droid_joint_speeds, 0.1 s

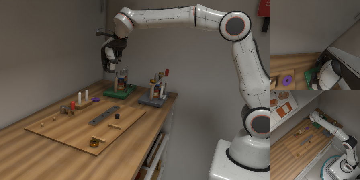R joints -6 20 78 -50 67 38, 745 -14 992, 1 -1 -100, 77 -64 1, 10, tips 24 45 154, 25 90 157, 9 62 105, -14 57 94, -31 55 84. Torso joints 363. Base. Camera 168 930 1276, 39 -87 -31, -90 -43 9

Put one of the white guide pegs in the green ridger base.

[-0.38, 0.12, -0.08, -0.21, 0.20, 0.33, 0.93, 0.000, 0.000, 0.000, 0.000, 0.000, 0.000, 0.000, 0.000, 0.000, 0.000, 0.000, 0.000, 0.000, 0.000, 0.000, 0.000, 0.000, 0.000, 0.00]
